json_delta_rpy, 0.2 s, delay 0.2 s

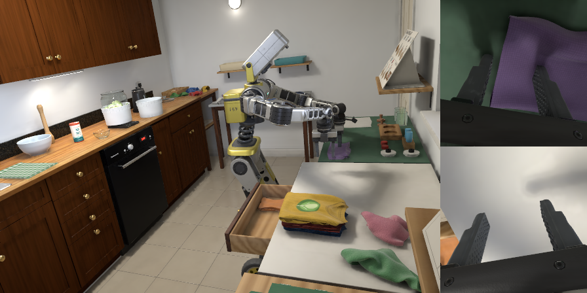R 396 -239 896, 0 1 -100, 99 -10 0, 60. L 488 150 813, 0 -3 -100, -10 -99 3, 47. Base. Camera 364 -1817 1501, -28 91 -31, 96 25 -14

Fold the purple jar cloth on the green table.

{"left": {"position": {"x": 0.1, "y": -2.2, "z": 0.1}, "rotation": {"roll": -0.3, "pitch": 0.4, "yaw": 0.1}, "grip": 0.34}}
